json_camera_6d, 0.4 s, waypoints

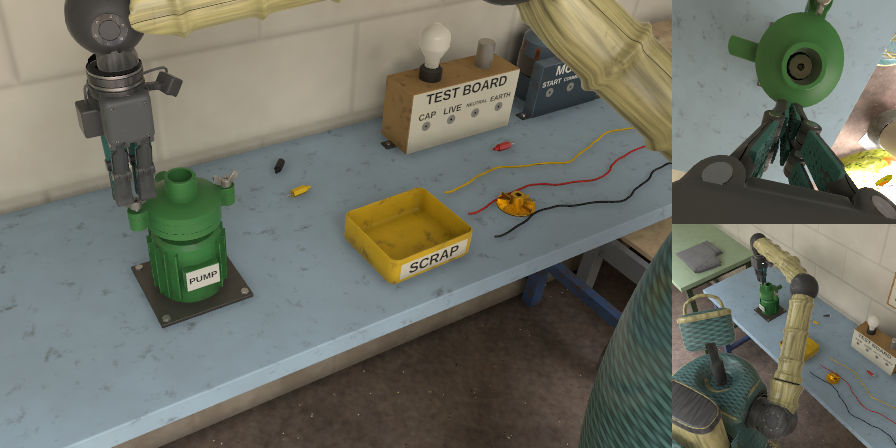R -263 -47 922, -5 79 62, 50 55 -67, 3. Camera 1519, 5 -79 -62
{"arm": {"position": [-0.263, -0.047, 0.922], "rotation": [0.864, -0.277, 0.420, 0.501, 0.551, -0.667], "gripper": 0.003}}

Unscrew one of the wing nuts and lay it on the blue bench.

{"arm": {"position": [-0.263, -0.052, 0.919], "rotation": [0.723, -0.398, 0.565, 0.689, 0.470, -0.551], "gripper": 0.000}}
